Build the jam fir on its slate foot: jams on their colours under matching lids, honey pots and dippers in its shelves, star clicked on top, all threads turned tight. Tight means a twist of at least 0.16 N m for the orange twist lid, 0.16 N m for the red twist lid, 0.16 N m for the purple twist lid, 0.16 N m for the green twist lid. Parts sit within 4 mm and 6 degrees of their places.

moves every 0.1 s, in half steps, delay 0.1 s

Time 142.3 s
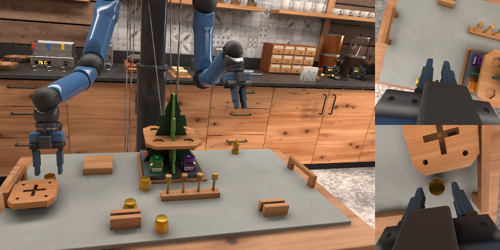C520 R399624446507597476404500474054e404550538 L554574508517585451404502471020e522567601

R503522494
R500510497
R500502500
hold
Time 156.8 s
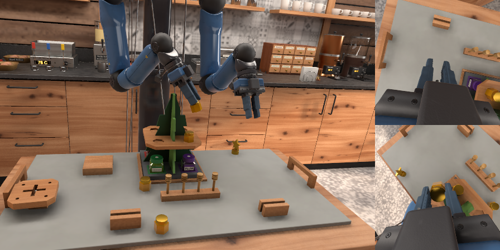C520 R511569502555582486475500403030e431567555 L561574482517585451404502472020e528567575

R462558555515520539500
R460570525518538542500
R465574505515544539500
R477562498508530524500
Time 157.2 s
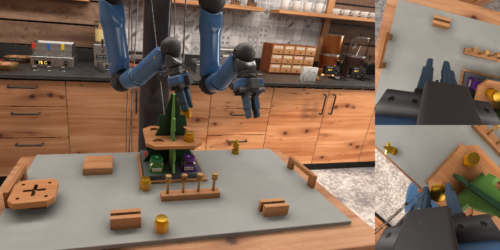C520 R503584509526596487452501412030e431567557 L560574482517585450404502472020e528567575

R490544499503512508500
R497524500
hold
hold
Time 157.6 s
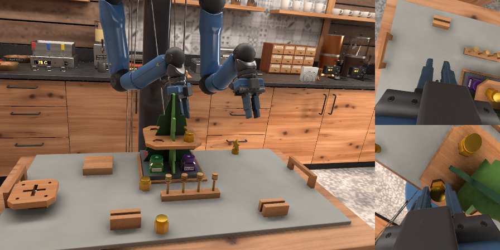C520 R501590509521597487448500415030e430567558 L560574482517585450404502472020e528567575

hold
R501500501
R501504501
R503508500500502500500
R503510500
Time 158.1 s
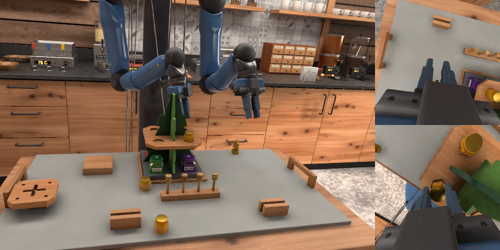C520 R502591509521597487448500415030e430567558 L561574482517585451404502472020e528567575

R501510501
R500510500
R500510500
R500508500
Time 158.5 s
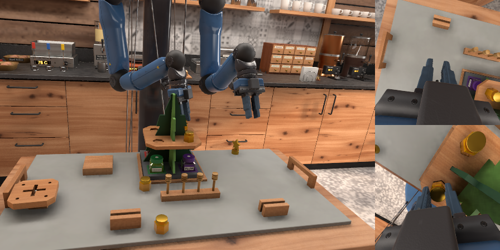C520 R502593509521597487447500415030e429567559 L561574482517585450404502472020e528567575

R500504500
hold
hold
R500500500500500500524
hold
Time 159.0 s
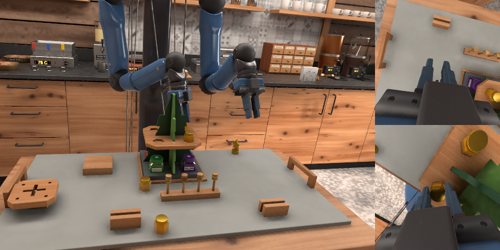C520 R502594509521597487447500415030e429567559 L560574482517585450404502472020e528567575

hold
hold
hold
hold
R499492501
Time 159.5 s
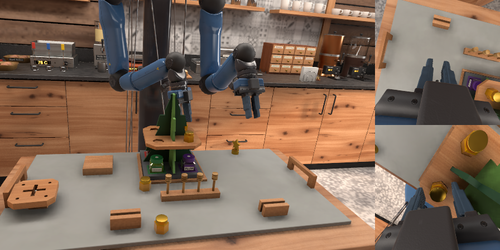C520 R502594509521597487447500415054e429567559 L561574482517585451404502472020e528567575

R493470504
R492448509499496499500
R500436511497482492500
R513428509495464482500
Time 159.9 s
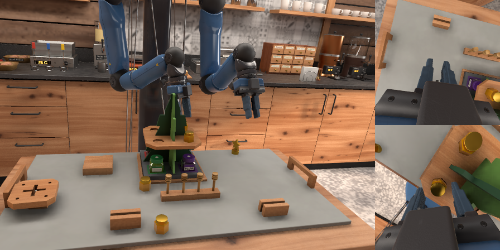C520 R501588510522597487448500415054e430567558 L561574482517585450404502472020e528567575

R528418502491446469500
R533414485487440461500
R524422451489458462500
R510438419495480470500
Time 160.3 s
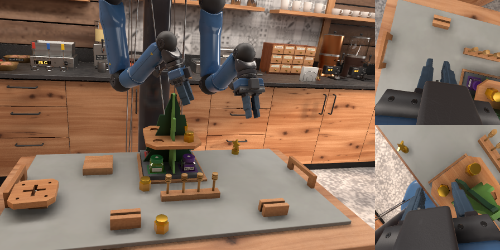C520 R506571510546589493482501402054e431567555 L561574482517585450404502472020e528567575

R497460398501494482500
R485480390504498493500
R475502389502490504500
R470522395496476513500
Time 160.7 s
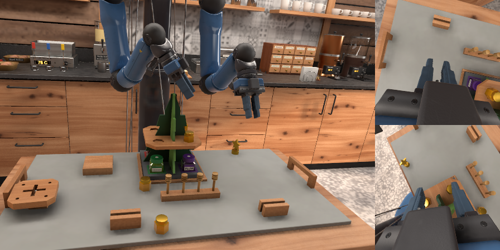C520 R505561486559581498493503400054e436562537 L561574482517585450404502472020e528567575

R460548408489456520500
R452570419485440525500
R446584435484432526500
R443590447484426523500
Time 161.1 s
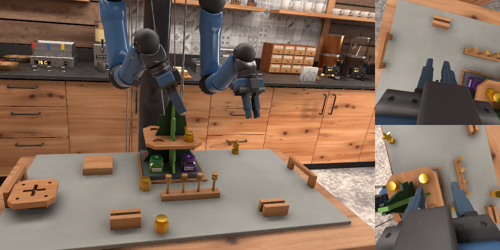C520 R496573466544589511530497405054e439555523 L560574482517585450404502472020e528567575

R440596452485422519500
R439596451488420519500
R438596452491418516500
R442594457491420513500
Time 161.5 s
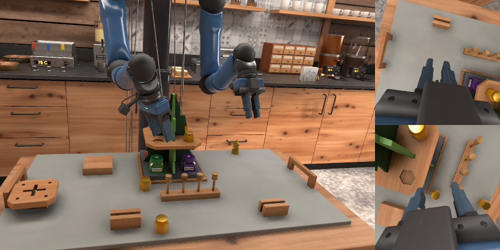C520 R483593455522595522578496438054e440548513 L560574482517585450404502472020e528567575

R449596469492430509500
R460590484495446506500
R479570499496470504500
R496544507
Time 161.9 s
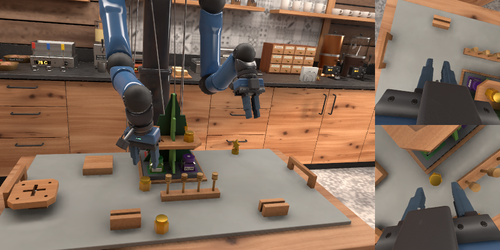C520 R474611449507596525597499477054e441543508 L561574481517585451404502472020e528567575

R502520507
hold
hold
R502520507
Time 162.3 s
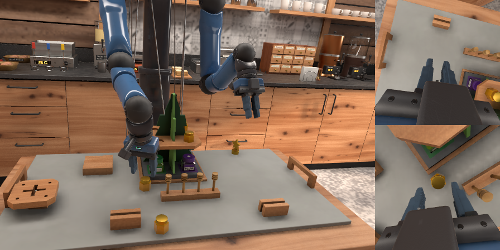C520 R473617450505597524598500482054e441543508 L561574482517585450404502472020e528567575

R503540511
R505546513
R505540510500498500500
R503532508
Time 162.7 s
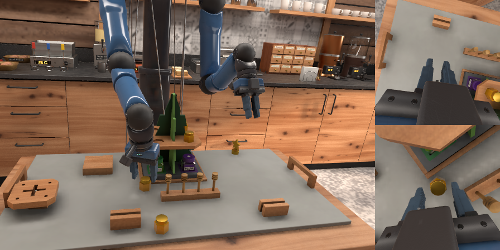C520 R474625452505597525598500482054e442542507 L560574482517585451404502472020e528567575

R502522507
R500512506
hold
hold
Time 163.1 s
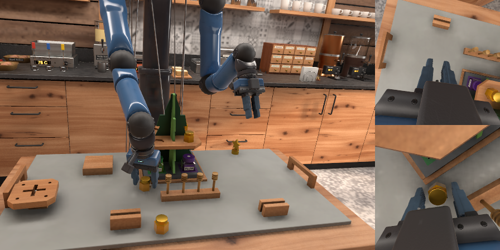C520 R474629453505597524598500483054e443541507 L560574482517585450404502472020e528567575

hold
R500500500
R500500500500500500460
R500500500500500500460
R500500500500500500460
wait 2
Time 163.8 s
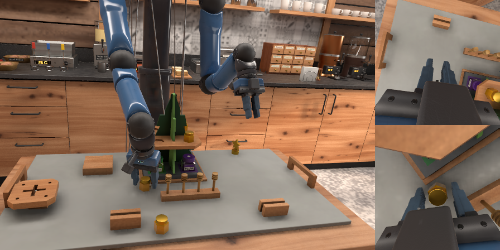C520 R474630453504597525598500483045e443541507 L560574482517585451404502472020e528567575

R500498500500500500460
R500498500500500500466
hold
R499486501
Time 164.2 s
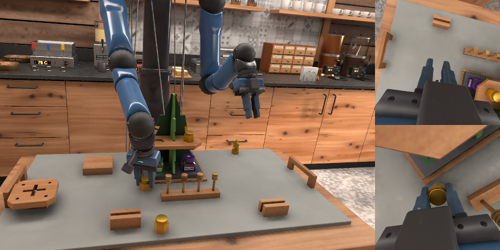C520 R474629453504597525598500483033e443541507 L561574482517585451404502472020e528567575

R499464501
R497444503499506501500
R490434507497516506500
R478438518496532510500
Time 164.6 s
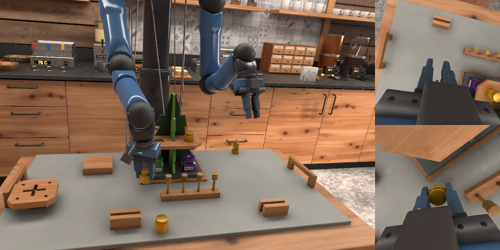C520 R473619454504597523597501477033e440547513 L561574481517585451404502472020e528567575

R466450528492550514500
R459456538488564516500
R455456545486572515500
R456456552483578512500
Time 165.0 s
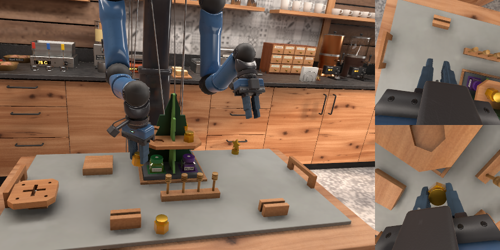C520 R465608461502599513577507437033e434558528 L561574481517585451404502472020e528567575

R462454561482584508500
R470450567479590502500
R474448572476594497500
R487448581478594491500
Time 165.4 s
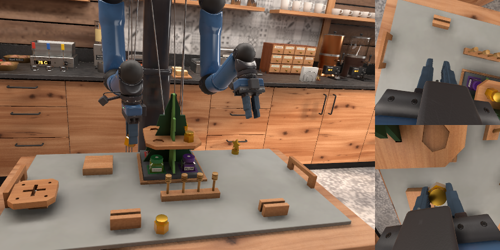C520 R458597476503600494521494402033e426566548 L561574482517585451404502472020e528567575

R508452587485588483500
R537458589495578476500
R565468586503564470500
R576486571509546473500
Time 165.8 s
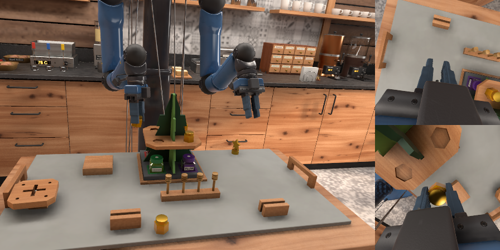C520 R465588495512598484462490408033e420568563 L560574482517585450404502472020e528567575

R570506554509530478500
R549524535508518486500
R523534516505508491500
R507530504
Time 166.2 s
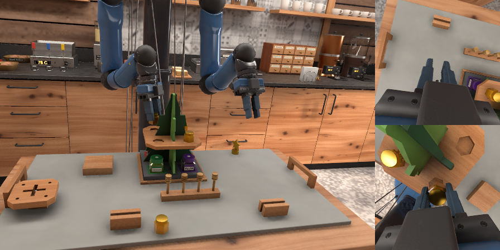C520 R475592503521597487448500415033e417568567 L561574482517585451404502472020e528567575

R500514500
R500504500
hold
hold
R501500501
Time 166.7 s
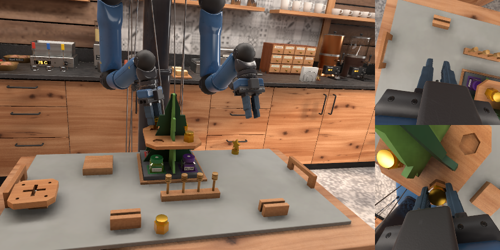C520 R475594503521597487448500415033e417568568 L560574482517585450404502472020e528567575

R503506500
R503510500
R500510500
R500510500
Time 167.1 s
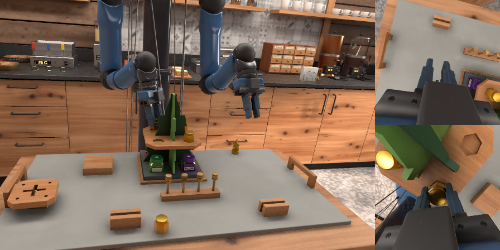C520 R476595503521597487448500415033e417568568 L560574482517585451404502472020e528567575

R500510500
R500510500
R499510501
R499506501
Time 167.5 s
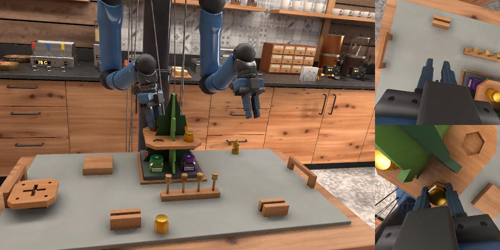C520 R476598503521597487448500415033e416568569 L561574482517585450404502472020e528567575

hold
hold
R500502500501500501513 L484498474497508500522
L466498443493518502500
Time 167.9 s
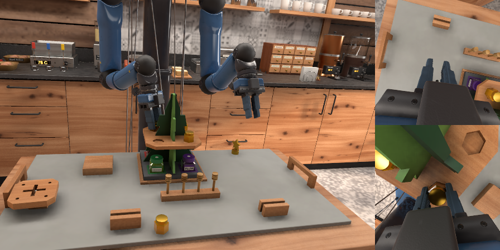C520 R475598503521597487448500415033e416568569 L560574481517585450404502472020e529566573

L446496417487528502500
L432494400484534502500
L423492395482536502500
R500498500 L422492394480534501500
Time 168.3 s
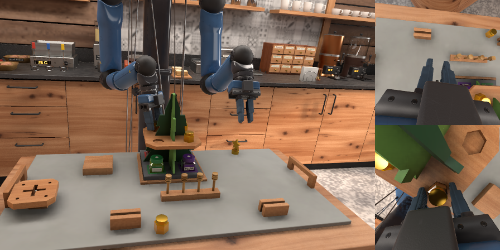C520 R475599503521597487448500415046e416568569 L548573462503580440400500494020e529564564

L423490395479532502500
R499494501 L422488396479530502500
R494476503 L425488402479526502500
R490452505499502499500 L431490410480524503500
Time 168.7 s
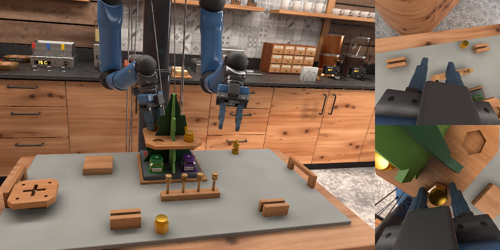C520 R475598503521597487448500415046e416568569 L533572442489572431401499515042e528561555

R486434495497504497500 L447492431483518503500
R481426479496506496500 L466492454489510503500
R477428446490512493500 L484496479493504502500
R476438412484518491500 L496498496497502500500
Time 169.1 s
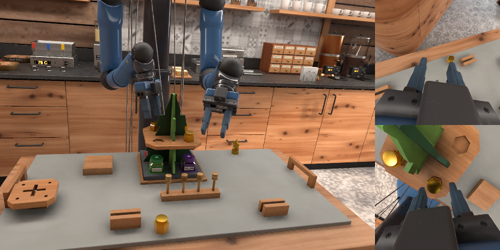C520 R472585501522596485445499416046e418568566 L521570426478563425404500528042e527556546

R488464390486522489500
R505490381486522489500 L501498499
R519512381487520491500
R529526382487520491500
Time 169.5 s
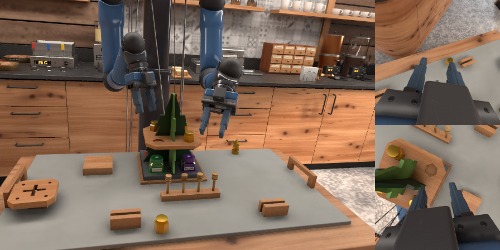C520 R470577476527591469432495427046e425567552 L520570425478562425404500529042e527556546

R533534383488520489500
R534536384488520489500
R536536386488518489500
R536536386486518489500
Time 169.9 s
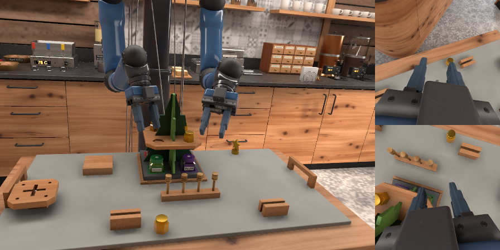C520 R476583453528587460423496437046e429564543 L520570425478562425404500529042e527556546

R534536384484518488500
R533536386485518486500
R532534393487516488500
R529530404487514488500
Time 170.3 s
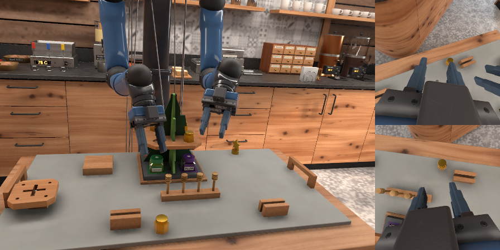C520 R484591427529580448415497448046e434559530 L520570425478562425404500529042e527556546

R522522427490510490500
R515516451491506495500
R509508478494504497500
hold
